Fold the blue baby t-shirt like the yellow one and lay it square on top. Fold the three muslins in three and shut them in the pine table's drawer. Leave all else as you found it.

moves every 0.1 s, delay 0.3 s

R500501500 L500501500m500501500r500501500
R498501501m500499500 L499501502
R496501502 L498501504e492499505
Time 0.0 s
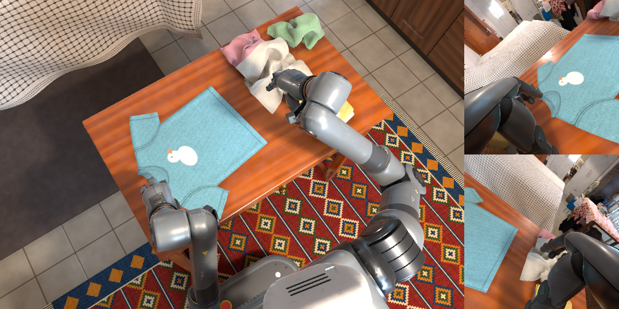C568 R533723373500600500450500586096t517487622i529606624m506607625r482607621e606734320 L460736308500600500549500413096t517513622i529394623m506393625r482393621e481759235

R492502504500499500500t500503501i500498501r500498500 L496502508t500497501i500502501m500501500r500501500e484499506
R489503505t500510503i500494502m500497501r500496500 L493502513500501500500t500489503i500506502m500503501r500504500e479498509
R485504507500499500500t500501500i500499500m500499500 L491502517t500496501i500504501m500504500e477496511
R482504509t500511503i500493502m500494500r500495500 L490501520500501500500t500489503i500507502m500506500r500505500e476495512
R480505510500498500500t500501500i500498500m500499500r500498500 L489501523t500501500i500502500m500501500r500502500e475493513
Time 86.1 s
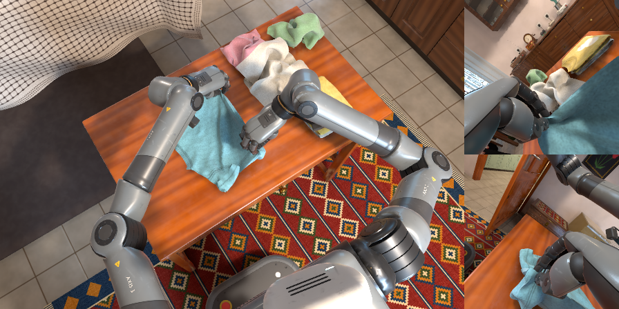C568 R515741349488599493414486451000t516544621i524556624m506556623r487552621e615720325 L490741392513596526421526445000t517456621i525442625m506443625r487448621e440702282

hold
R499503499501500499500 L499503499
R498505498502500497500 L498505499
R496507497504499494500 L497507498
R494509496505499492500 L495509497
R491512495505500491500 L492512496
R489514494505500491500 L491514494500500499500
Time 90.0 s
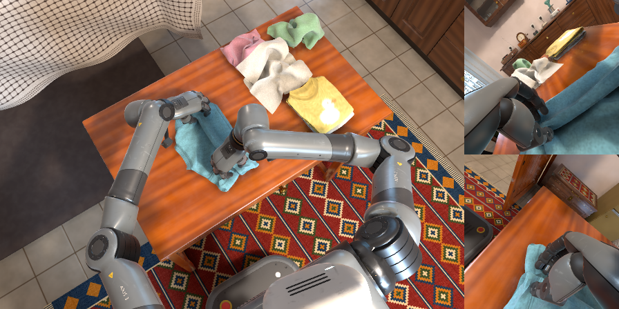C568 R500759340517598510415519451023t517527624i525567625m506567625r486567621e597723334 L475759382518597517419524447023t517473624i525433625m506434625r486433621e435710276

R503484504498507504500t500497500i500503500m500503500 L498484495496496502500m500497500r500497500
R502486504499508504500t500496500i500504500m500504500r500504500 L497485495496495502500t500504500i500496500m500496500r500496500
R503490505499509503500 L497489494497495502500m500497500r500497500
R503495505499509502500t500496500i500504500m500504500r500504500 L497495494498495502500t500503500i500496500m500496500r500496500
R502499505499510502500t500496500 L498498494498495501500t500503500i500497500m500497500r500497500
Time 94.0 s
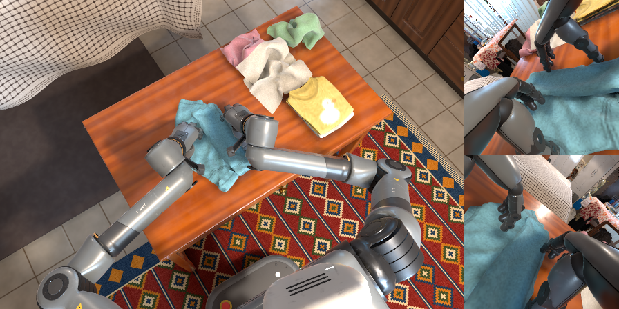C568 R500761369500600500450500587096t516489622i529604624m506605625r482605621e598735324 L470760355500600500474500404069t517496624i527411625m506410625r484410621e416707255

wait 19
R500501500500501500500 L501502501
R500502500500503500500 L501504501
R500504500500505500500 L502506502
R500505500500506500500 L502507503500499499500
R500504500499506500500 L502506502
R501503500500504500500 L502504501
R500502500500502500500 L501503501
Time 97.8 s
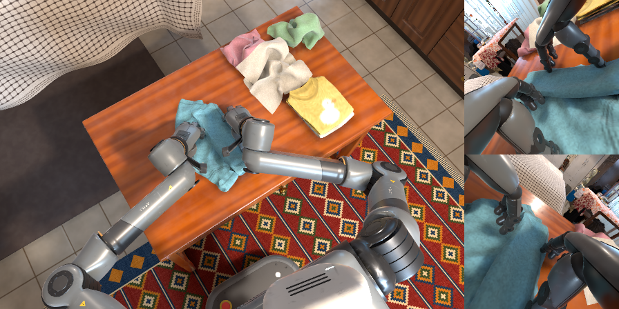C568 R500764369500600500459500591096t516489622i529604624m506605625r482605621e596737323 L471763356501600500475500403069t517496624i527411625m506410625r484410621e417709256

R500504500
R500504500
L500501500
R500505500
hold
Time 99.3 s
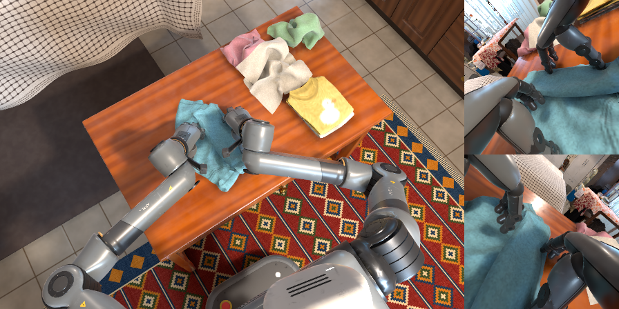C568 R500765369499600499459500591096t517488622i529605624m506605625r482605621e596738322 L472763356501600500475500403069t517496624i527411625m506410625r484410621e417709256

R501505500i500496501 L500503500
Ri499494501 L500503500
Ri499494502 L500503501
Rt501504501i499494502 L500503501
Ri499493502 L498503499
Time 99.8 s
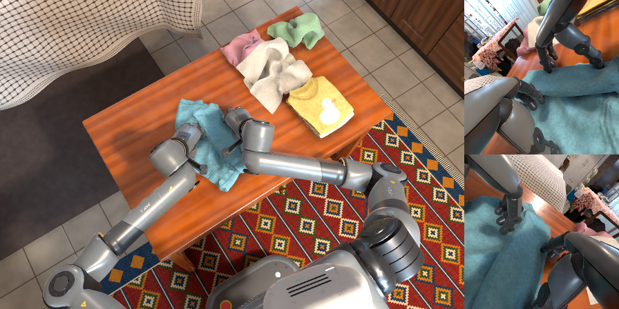C568 R500766369499600499459500591096t517490622i529604624m506605625r482605621e596738322 L472764356501600500475500403069t517496624i527411625m506410625r484410621e417710256

R501505500500500499500i499492502 L493504496
L488503494
Ri499493501 L487503493
L487503492
L487503492
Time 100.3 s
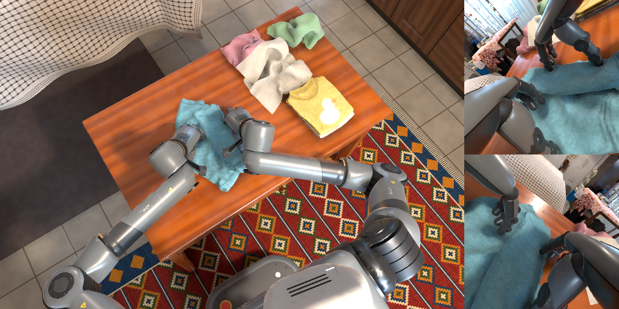C568 R500765369499600500459500591095t517491622i528600625m506605625r482605621e596738322 L470765355501600500475500403069t517496624i527411625m506410625r484410621e417710255

L487503493
Rt500502500i499495501 L487503493
Ri499494501 L487503493
L487503493
Ri499494501 L487503493
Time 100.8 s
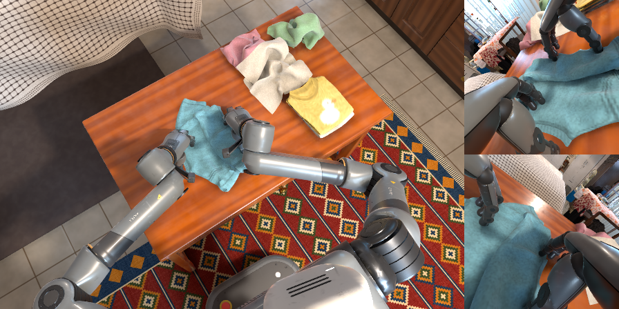C568 R500765369499600500459500591093t518492622i528596626m506605625r482605621e596738322 L463766351501600500475500403069t517496624i527410625m506410625r484410621e413709249

L486503492
L487503492
L487504493
L486504493
L486503492m500502500
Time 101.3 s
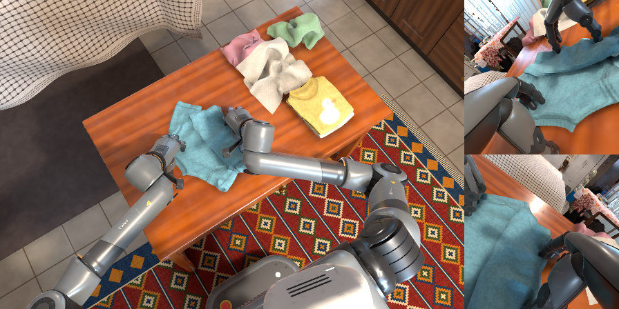C568 R500765369499600500459499591091t518493622i528594626m506605625r482605621e596738322 L456766347501600501474501403069t517496624i527410625m506409625r484410621e410707243

L487503492
L487503493
Rt499500500 L487503493
L487503492
L487504492
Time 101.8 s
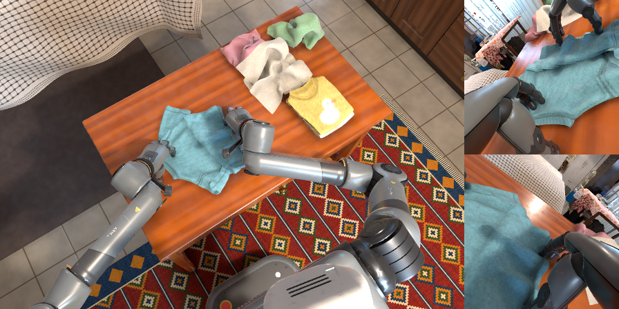C568 R500765369499600501459499591090t518493622i528594626m506605625r482605621e597738322 L450766343501600501474501403069t517496624i527410625m506410624r484410621e408705237

L487504493
L487503493
L487503492499500501500
L490504493m500501501
L494504497
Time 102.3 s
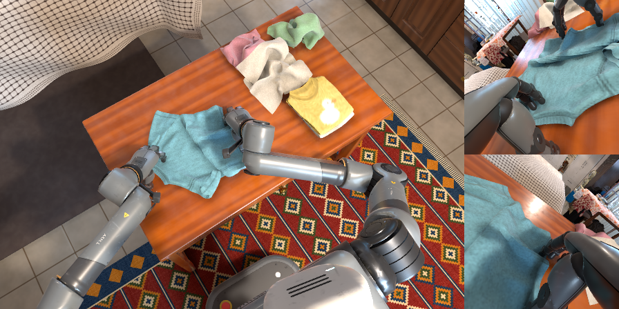C568 R500765369499600501459499591090t517493622i528594626m506605625r482605621e597738322 L443766339501600501474501403069t517496624i527410625m506410624r484410621e407702232

hold
R500506500 L499504500
hold
L500502501500500500500
Ri500497501 L500501501499500500500t500497500i500502500m500501500r500505500
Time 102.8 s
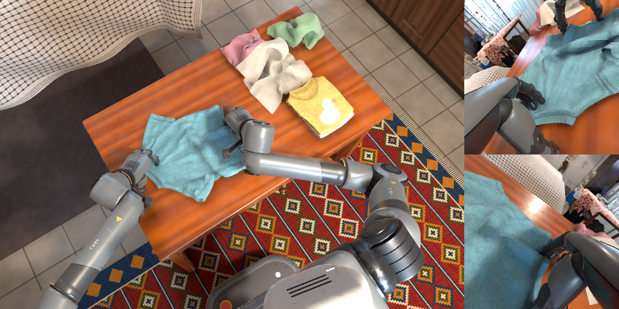C568 R500765369499600501459499591090t517493622i528594626m506605625r482605621e597738322 L438766336500600501474501403069t517496624i527410625m506410625r484410621e406701228

L500499500t500500499i500501500m500501500r500502500
Ri500498500 L502495499t500497500i500502500r500504500
Rt500501500i500499500 L503490500499500500500t500487500i499508500m500505499r500504500
L504487500t500497500i500504500m500504500r500502500
Rt501500500i500499500 L505487499t500493500i500504500m500503500r500503500
Ri500499500 L507491498t500501500
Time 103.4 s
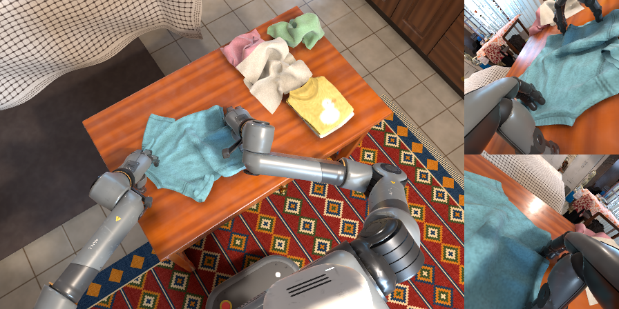C568 R500765369499600501459499591090t517493622i528593627m506605625r482605621e596738322 L439764336500600500474500403067t517495623i527412625m506411625r484413621e406700228

Ri500499500 L508495497t500497500i500502500m500501500r500504500
L509498497t501487498i499508499m500505499
L511500496t500497500i500504500m500505500r500504500
L513501495499501500500t500499500i500504500m500505500r500504500
L515502494499502500500t499501500i500503500m500505500r500505500
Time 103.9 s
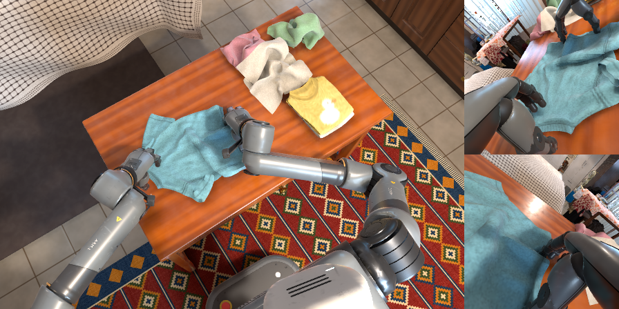C568 R500765369499600501459499591090t518493622i528594626m506605625r482605621e596738322 L442758334500600499474499403054t517487624i527418625m506415625r484418621e405697228

L515503495t500498500i500504500m500505500r500505500
L515503495500501499500t500497500i500505500m500505500r500505500
L514502496500501499500t500497500i500504500m500505500r500504500
L512503496500501500500t500497500i500505500m500505500r500504500
L508507497500501500500t500497500m500505500r500503500
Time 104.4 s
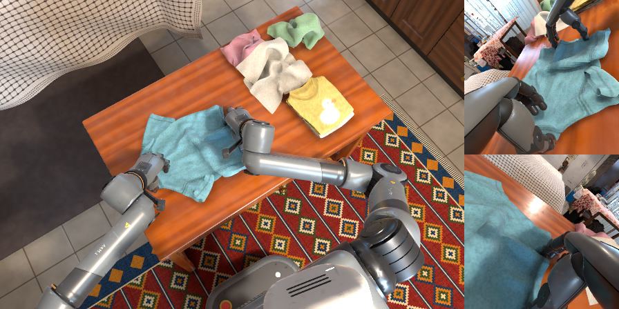C568 R500765369499600501459499591090t518493622i528594626m506605625r482605621e597738322 L449758331500600499472499404040t517481623i526425625m506423624r485425621e405698227

L506511498t500497500m500504500r500503500
L504513500i500501500m500501500
L502513500t501488498i499507499m500503499
Ri500498501 L500509500t500501500i500501500m500500501
Lt500492498i500505499m500504499r501506500
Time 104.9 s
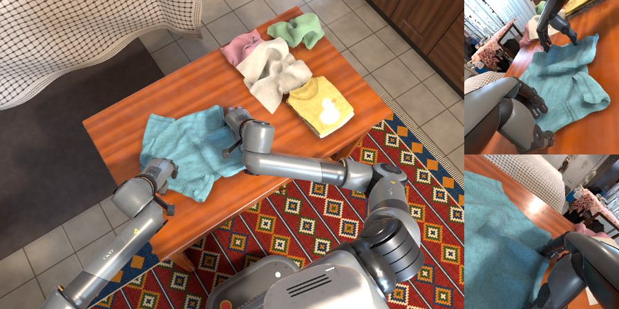C568 R500765369499600501459499591090t518493622i528594626m506605625r482605621e597738322 L455760329500600499471499404029t517477623i526431625m506431624r485431621e406701227

Ri500499500 Lt499504501i500497500m500499500r500500501
Ri500501500 Lm500499500r500499500
Rt499500500 Li500496501
R501505500i500502499
Ri500502499
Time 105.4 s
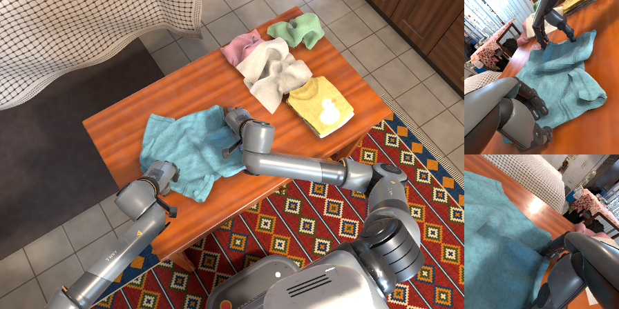C568 R500765369499600501459499591090t518493622i528593627m506605625r482605621e597738322 L455763329500600499471499404019t517470622i525436624m506434624r486435621e406703227

R500506500i500502499 L500502502
Ri500501500
Ri500500501
Ri500499501
Rt501500501i500500499
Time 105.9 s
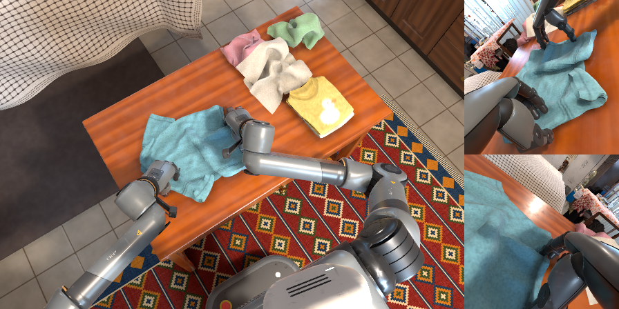C568 R500765369499600501459499591091t517493622i528595626m506605625r482605621e597738322 L455763329501600499471499404026t516474623i525432625m506432624r486432621e406703227

Rt501500500i500501499 L499502501
Ri500502499 L499503501
R501505500t501501500i500500501 L500505500
Ri500499501 L500505500
Ri500499500 L500505500
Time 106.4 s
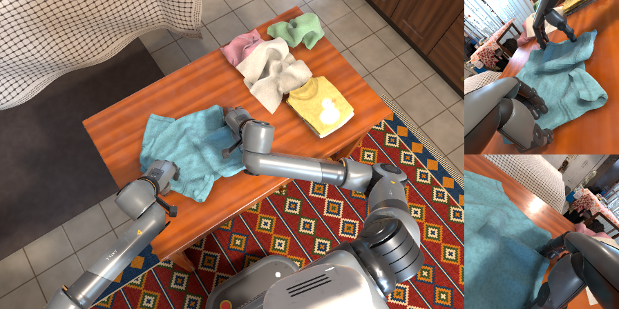C568 R500765369499600501459499591091t517493623i528596626m506605625r482605621e596738322 L455763329501600499471499404026t516474623i525432625m506432624r486432621e406703228

L500505501
Ri500500499 L500505501
L500505500
Ri500499501 L500506500
Ri500496502
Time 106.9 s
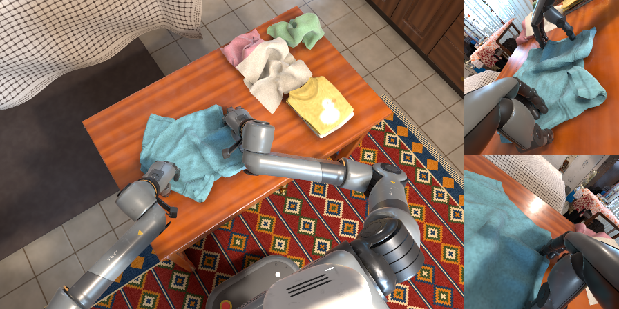C568 R500765369499600500459499591091t518493622i528597626m506605625r482605621e597738322 L455765329501600499471499404026t516474623i525432625m506432624r486432621e406704228

Ri500496501 Lt500498500i500501500r500503500
R500506501i500498500 Lt501490498i500505499m500502500r500505500
Lt502482496i499509498m500504499
Ri500499500 Lt502481494i499510497m500505498r500503500
L499505499t502480492i499512496m500507498r500503500
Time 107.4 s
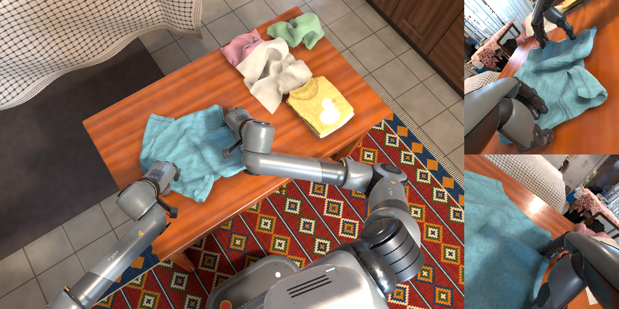C568 R500765369499600500459499591091t518494623i528596626m506605625r482605621e596738322 L455766330501600500471500404025t516474624i525433625m506432624r486433621e407704228

R501506500 L499505499t501487495r500503500
Ri500498500 L499505500t501493497i499506498m500503500
Lt501496499i500505499r500502500
Ri500497501 Lt501500501i500504500m500500501r500502500
Ri500496501 L499506500t500503502i500502500m500499501r500502500
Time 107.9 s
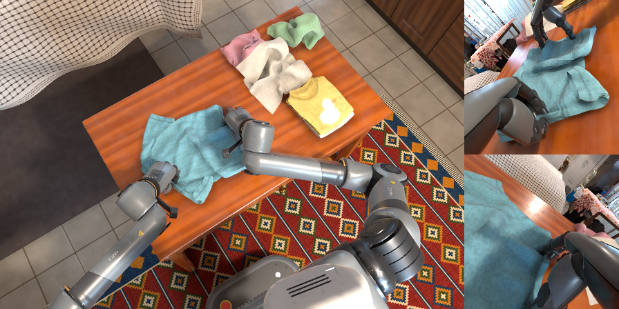C568 R500765369499600500459499591091t518494622i528597626m506605625r482605621e596738322 L455766329501600500471500404000t518455619i525441622m506440622r486439621e407705227

Ri500495501 Lt500501501i500503500m500500501r500502500
L499506499t500501501i500501500r500502500
Rt499500500 Lt501496499i500504500m500501501
Ri499495501 Lt502487495i499508497m500503499r500502500
Ri499494501 Lt503480491i499513495m500506498
L499506499t503478489i499514494m500506497r500502500
Lt504478489i499515494m500506498
Rt500501500i499494501 Li499516494
Lt504478489r500501500
Lm500507498
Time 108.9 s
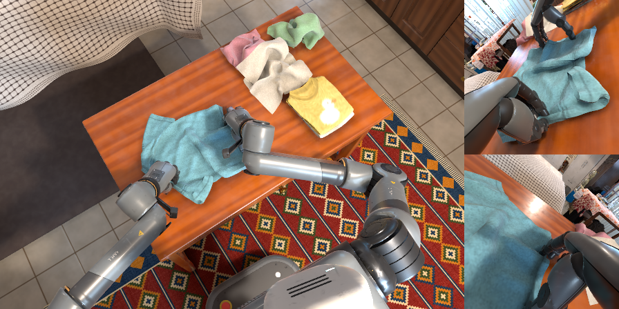C568 R500765369499600501459499591091t517493622i528595626m506605625r482605621e596738322 L455766330501600500471500404000t516456620i524443623m506443622r487445621e407705228

Rt500501501 Lt504477488i499517493r500502500
hold
Lm500507497
Rt500500499
Rt500500499 Lt505476488
R501506500
L499506499
Li499517493r500501500
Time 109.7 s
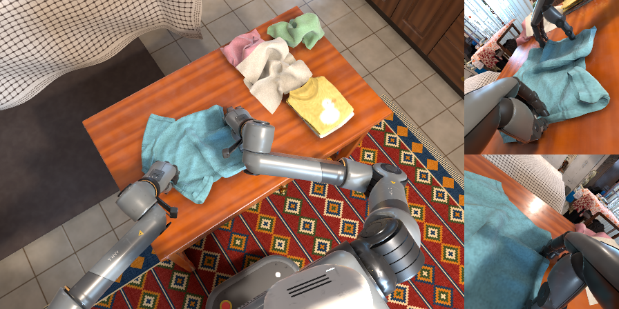C568 R500765369499600501459499591089t517494623i528594626m506605625r482605621e596738322 L455766330501600500471500404000t516456621i524443624m506444623r487447621e407705228

Lm500508497
Li499518493
hold
Lt505475487
Ri500496501 Lr500501500
Li499518492
Ri500497501
Lm500508496
Ri500498500
R500506500i500499500
hold
Ri500499500
Ri500500499
hold
Ri500499500
Ri500499501
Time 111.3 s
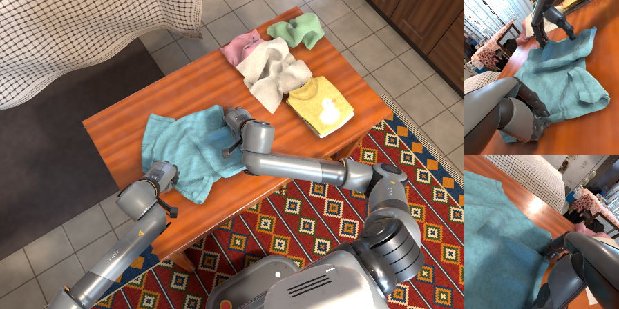C568 R500765369499600501459499591090t517494622i528594626m506605625r482605621e597738322 L455766330501600500471500404000t516456621i524444624m506444623r487448621e407705228

Rt501500500i500498501
hold
hold
L499502499
Ri500498501 L498501497
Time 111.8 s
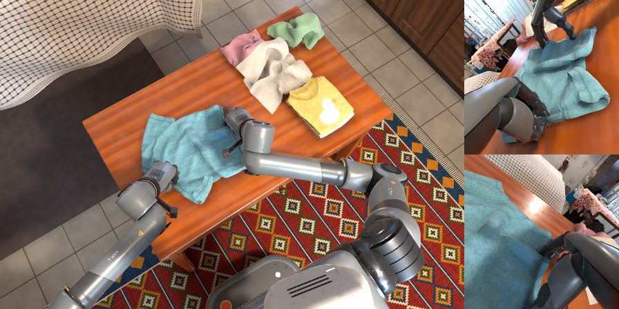C568 R500765369499600501459499591090t518494622i528595626m506605625r482605621e596738322 L455766330501600500471500404000t516456621i524444624m506444623r487448621e407705228

L496497496499500501500
Ri500499500 L496492496
Rt500500501 L497491497
Ri500501499 L498494499
Rt499500500i500501500 L499498500
hold
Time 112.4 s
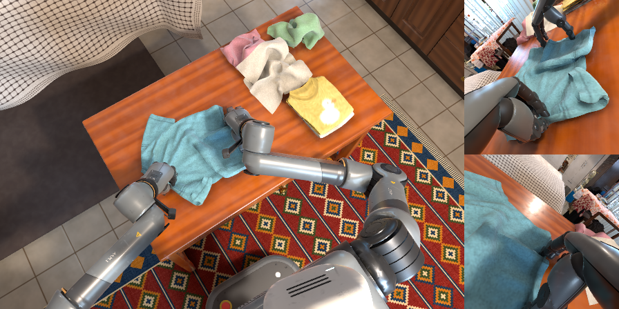C568 R500765369499600501459499591089t518494622i528594627m506605625r482605621e596738322 L454763328500600499471499404000t516456621i524444624m506444623r487448621e406702226

Ri500499500
Ri500501500
hold
hold
L499502500
L498502498
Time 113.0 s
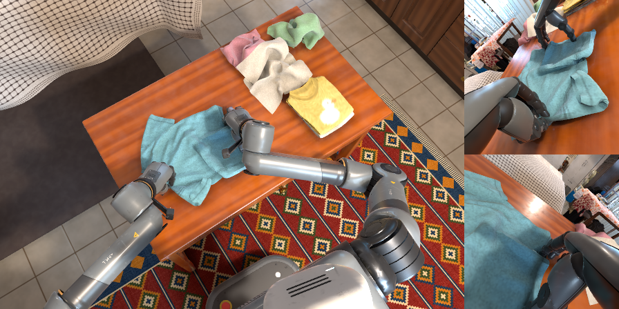C568 R500765369499600501459499591091t517493622i528595626m506605625r482605621e596738322 L453762327500600499471499404000t516456621i524444624m506444623r487448621e406701225

L497501497
Ri500501499 L497501497
Ri500502499 L496502497
L496502497
R501505500i500500501 L497502497
Ri500498501 L497502497
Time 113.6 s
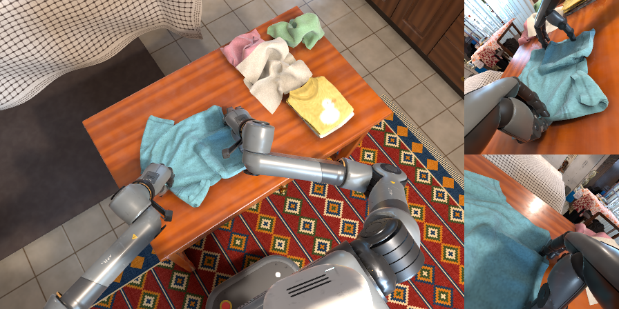C568 R500765369499600501459499591091t517493622i528595626m506605625r482605621e596738322 L453761326500600499471499404000t516456621i524444624m506444623r487448621e405700224

Ri500499500 L497501496
L496501496
L497502497
L497502497
L496501497
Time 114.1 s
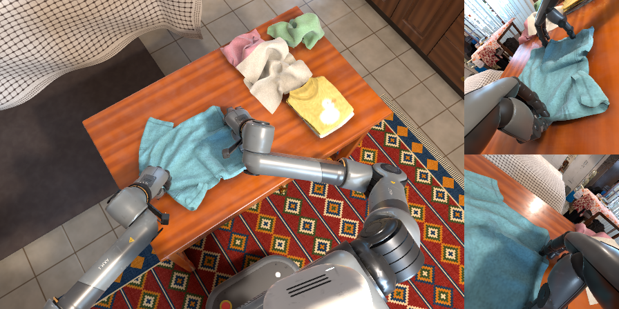C568 R500765369499600500459499591091t517493622i528597626m506605625r482605621e597738322 L451762324500600499471499404000t516456621i524444624m506444623r487448621e405699221

Rt501500500 L496501497
Ri500498500 L497502497
Ri500497501 L497502497
Ri500496501 L497501497
L497501497
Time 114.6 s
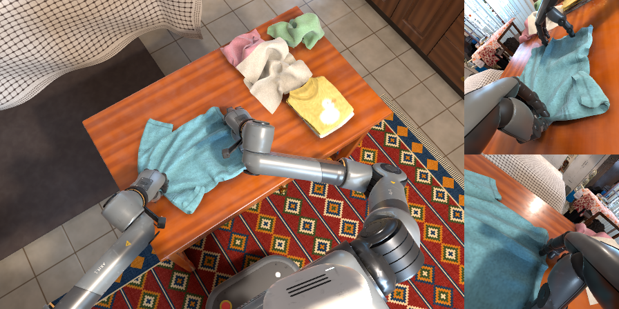C568 R500765369499600500459499591092t517493622i528597625m506605625r482605621e596738322 L449762322500600499471499404000t516456621i524444624m506444623r487448621e405698219

R501506500 L497502497
L497502497
Ri500496501 L497501496
L496501496
Rt500501501 L496502497
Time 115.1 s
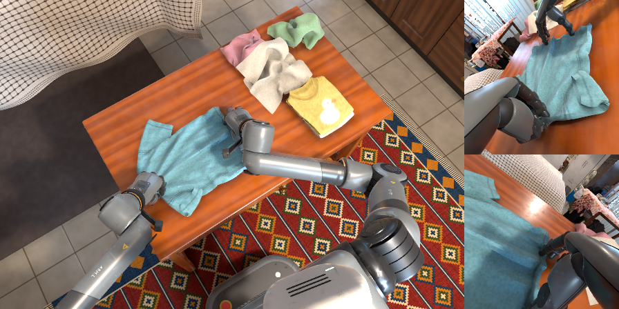C568 R500765369499600501459499591092t518493622i528597626m506605625r482605621e597738322 L447762320500600499471499404000t516456621i524444624m506444623r487448621e405696217

L497502497
Rt500501500 L497501497
Rt500501500 L496501497
L496502497
L497502497
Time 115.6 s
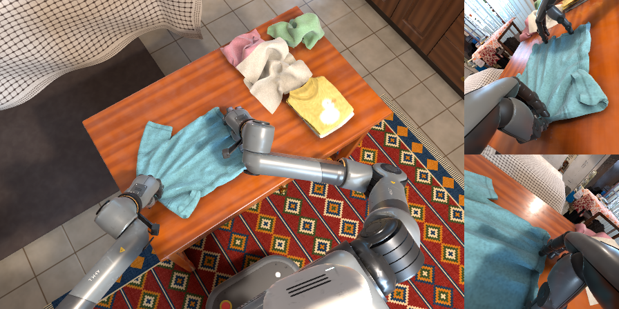C568 R500765369499600501459499591091t518493623i528596626m506605625r482605621e597738322 L445762318500600499471499404000t516456621i524444624m506444623r487448622e405695214

R501505500 L497501496
L497501496
R501506500 L496502497
L497502497
Ri500497500 L497502497
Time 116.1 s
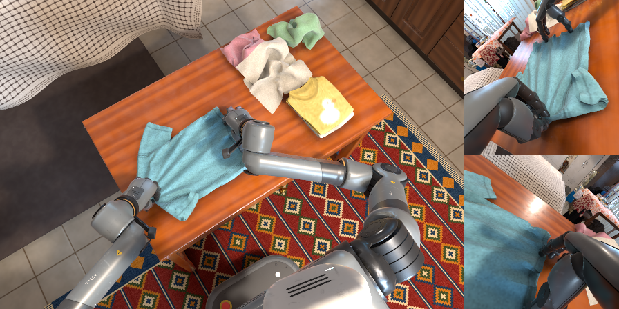C568 R500765369499600500459499591091t518493623i528596626m506605625r482605621e597738322 L444762316500600499471499404000t516456621i524444624m506444623r487448621e405693212

hold
hold
Ri500496501
hold
R501505500t499504501i499493502m500496500r500496500
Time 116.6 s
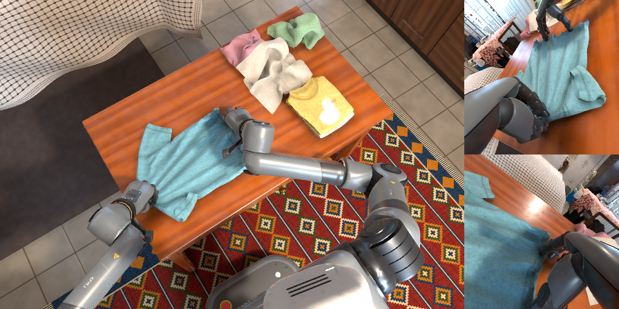C568 R500765369499600500459499591091t518493623i528596626m506605625r482605621e596738322 L442762315500600499471499404000t516456621i524444624m506444624r487448621e405692210

Rt500501500i500496501m500499500r500499500
R501504500t499503501i499494502m500497500r500497500 L500502501
R501503500t499500500i500497500m500501500r500501500 L501502501501500501500
R501501500t499503501i500495501m500498500r500498500 L502503501
R502498500499500498500t500501500i500499500m500501500r500500499 L502503501
R501495500t500502501i500499501m500498500r500498500 L501503501
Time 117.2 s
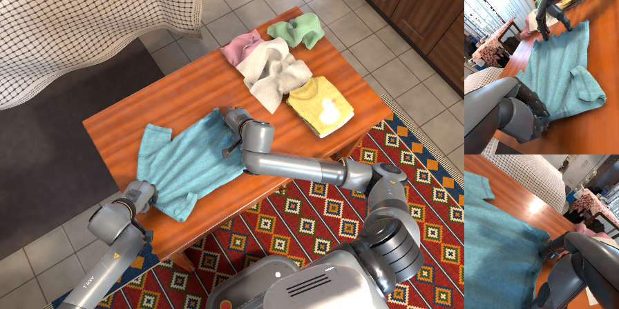C568 R500765369499600500459499591087t517495623i528594627m506603625r482603621e596738322 L442762315500600499471499404000t516456621i524444624m506444624r487448621e405692211

R500493500t500498500i500502500r500499500
R500492500t500499500i501505498m500498500r500497500 L501501500501500500500
R500491501t500502500i501507498m500499500r500495500 Lt504481491i499514494m500506497r500499500
R501491501500499500500t500510501i500502499m500498500 Lt502496498i500505498m500501499r500495500
R501491501500498500500t500502500i500504498m500496500r500497500 L500501500t501511502i500495500m500494501r499493500
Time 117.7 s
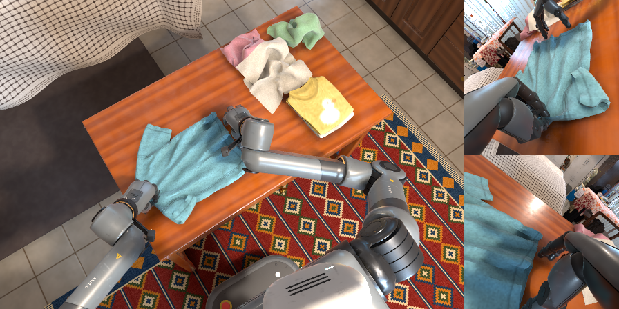C568 R501762369501600499459501591086t517495624i528594627m506601625r483601621e596737323 L443763315499600500471499404000t516456621i524444624m506444623r487448621e405693211

R500491501500498500500t500502500i500501498m500495500r500496500 L499500500t501509502i500498500m500497501
R500490501500498500500i500499498m500495500 Lt501515502i501492500m500492501r499492500
R500491501500497500500t500502500i500501499m500499500r500499500 L500500500t500506501i500496500m500497500r500496500
R501492502500497500500t500514500i500500501m500496500r500499500 L500496500t499507500i501493500m500494500r499493500
R501493503500497500500t500502499i500499499m500496500r500496500 L499491501500499500500t499502500i500498500m500498500r500497500
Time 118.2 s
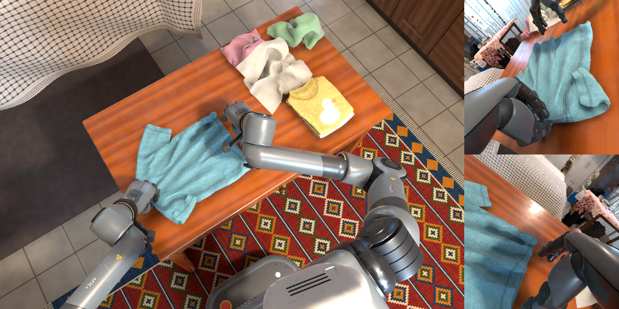C568 R501757370501600500457501590079t517500624i528594626m506596625r483595621e596736325 L443762315499600500471500404007t517464623i525441624m506440624r486442621e405693210

R501493504500496500500t500502500i499493499m500495500r500495500 L497485503500498500500t500504500i500496500m500496500r500495500
R501493505500495500500t500500499m500495500r500495500 L497481505500497499500
R501493506500495500500t500502500m500495500r500495500 L497481506500497499500r500497500
R501494506500495500500t500504500i500496500m500495500r500495500 L496483507500497500500m500499500
R500495506500495500500t500503500m500495500r500495500 L495486508t500501500
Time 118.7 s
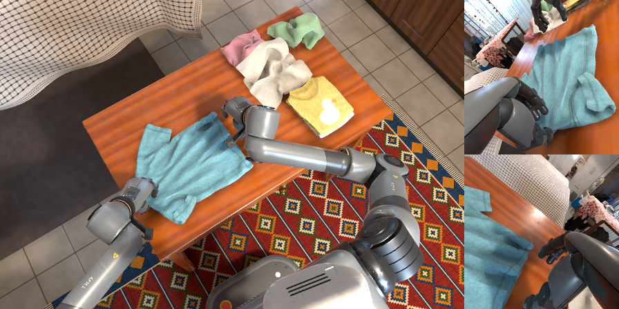C568 R501752371501600500451501587068t517506624i527590625m506591625r484590621e596734326 L442757316499600500473500404022t517473623i525434624m506434624r486434621e405691210

R500496506500495500500t500504500i500496500m500495500r500495500 L495490510500498500500
R500495506500495500500t500504500i500496500m500495500 L494492512500497500500
R500495506500495500500t500504500i500496500m500495500r500495500 L493492514500497500500
R500496506500495500500t500504500i500496500 L492493516500498500500
R500496507500496500500t500504500i500495500m500496500r500495500 L490493518500498500500e499499515
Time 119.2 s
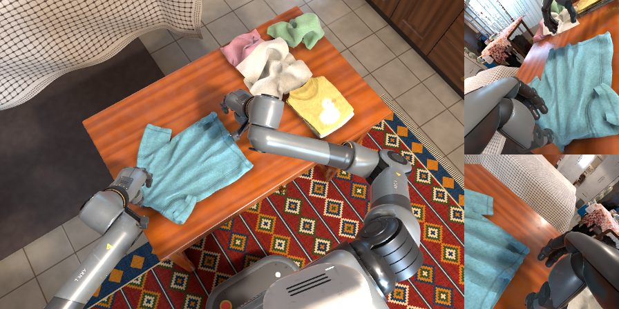C568 R501748375501600500442501582056t517511624i527584625m506583625r484582621e597731328 L439749321500600500478500403025t517474623i525432624m506432624r486432621e404688212

R499496507500496500500t500504500i500495500m500497500r500497500 L489493520500497500500e499498516
R499496507500495500500t500503500i500497500r500496500 L489494522501497500500
R500497507500495500500t501514498i499492499m500495499 L487495524500497500500
R499496507500495501500t500503500i500496500m500496500r500496500 L486494526500497500500
R499497507499495501500t500501500i500498500m500499500 L486496527500497500500
